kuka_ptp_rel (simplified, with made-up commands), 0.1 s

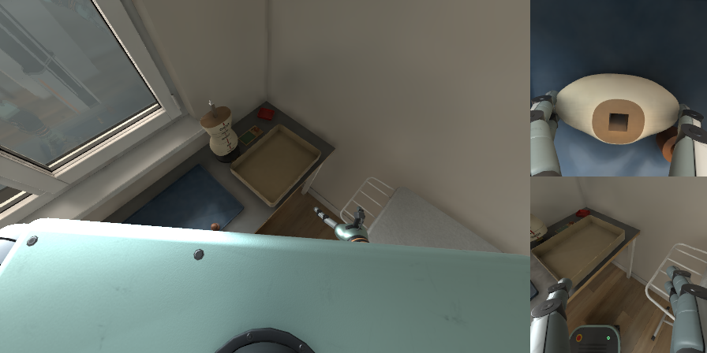R joints -58 6 137 0 -28 95, 301 -240 273, 77 3 -63, 3 -100 -1, 126, tips 0 -75 146, 12 74 147, -12 74 147. L joints -37 46 70 54 -32 123, 153 594 29, 11 12 -99, 76 -65 1, 126, tips 0 85 139, 12 -84 140, -12 -84 141. Torso joints 916. Base. Head 4 64. Camera 112 6 897, 44 3 -90, 7 -100 0

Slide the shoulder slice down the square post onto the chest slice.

R: PTP_REL {A1 -0.02, A2 0.09, A3 -0.01, A4 -0.05, A5 0.03, A6 0.13}
L: PTP_REL {A1 -0.95, A2 0.86, A3 1.06, A4 0.17, A5 0.05, A6 1.02}
